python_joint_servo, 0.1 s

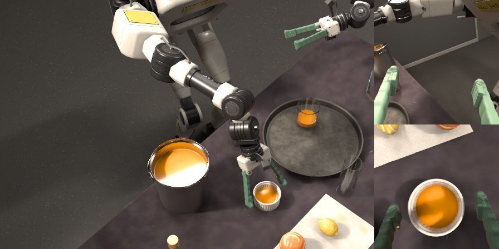R joints 136 4 -114 41 -57 10 -56, 893 -151 43, 47 9 -88, 17 -99 -1, 124. L joints 84 67 -34 118 -48 54 -142, 456 200 204, -20 -96 -19, -86 26 -43, 124. Torso joints 308. Camera 1684 -681 1585, -59 21 -78, 41 91 -7
right.servo_j([2.381, 0.078, -1.988, 0.710, -0.999, 0.183, -0.982])
right.gripper.move(0.124)
left.servo_j([1.459, 1.177, -0.599, 2.054, -0.844, 0.939, -2.480])
left.gripper.move(0.124)
torso.move(0.308)

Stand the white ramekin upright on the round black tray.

right.servo_j([2.360, 0.059, -2.001, 0.667, -0.982, 0.192, -0.993])
